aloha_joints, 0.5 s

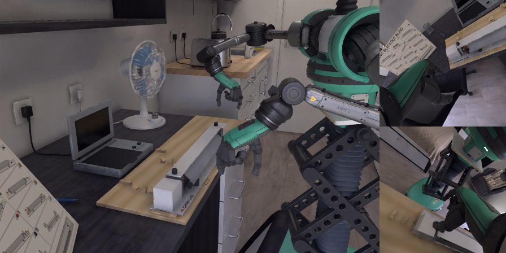R joints 95 44 -101 97 121 -93 -114, 390 -150 163, 3 -1 -100, -96 27 -4, 44, tips 15 6 124, 15 86 125, 6 43 74, -10 40 66, -21 39 59. L joints -27 50 39 125 58 -71 6, 385 432 163, -2 0 -100, -100 1 2, 44, tips 15 -6 125, 14 -86 126, 7 -44 74, -10 -40 66, -21 -39 59. Torso joints 265. Base. Camera 440 1130 511, 8 -94 -33, -100 -9 0
[-0.473, 0.879, 0.682, 2.173, 1.021, -1.238, 0.108, 0.46, 0.015, -0.006, 0.125, 0.014, -0.086, 0.126, 0.007, -0.044, 0.074, -0.010, -0.040, 0.066, -0.021, -0.039, 0.059, 1.661, 0.761, -1.757, 1.686, 2.103, -1.617, -1.983, 0.46, 0.015, 0.006, 0.124, 0.015, 0.086, 0.125, 0.006, 0.043, 0.074, -0.010, 0.040, 0.066, -0.021, 0.039, 0.059, 0.265, 0.000, 0.000, 0.000]

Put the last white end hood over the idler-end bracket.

[-0.473, 0.878, 0.681, 2.173, 1.020, -1.238, 0.107, 0.46, 0.015, -0.006, 0.125, 0.014, -0.087, 0.126, 0.007, -0.044, 0.074, -0.010, -0.040, 0.066, -0.021, -0.040, 0.059, 1.660, 0.771, -1.755, 1.703, 2.106, -1.617, -1.973, 0.46, 0.015, 0.006, 0.124, 0.015, 0.087, 0.125, 0.006, 0.044, 0.073, -0.010, 0.040, 0.066, -0.021, 0.040, 0.058, 0.265, 0.000, 0.000, 0.000]
